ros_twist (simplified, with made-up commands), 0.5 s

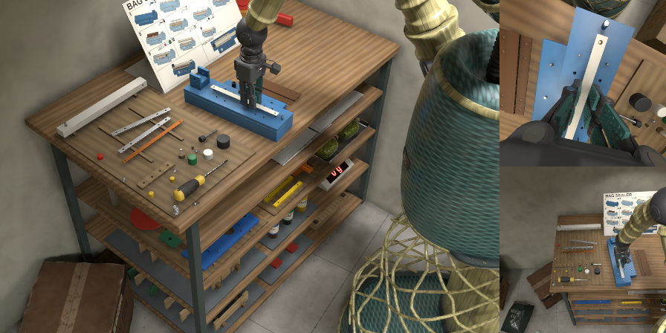R 573 -366 83, 0 1 -100, 57 82 1, 15. Base. Camera 601 1130 1276, -1 -71 -70, -100 1 0

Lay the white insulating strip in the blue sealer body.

twist: {linear: {x: -0.001, y: 0.000, z: -0.016}, angular: {x: 0.00, y: 0.00, z: 0.00}}
gripper: {position: 0.010}
cmd_vel: {linear: {x: 0.000, y: 0.000}, angular: {z: 0.000}}
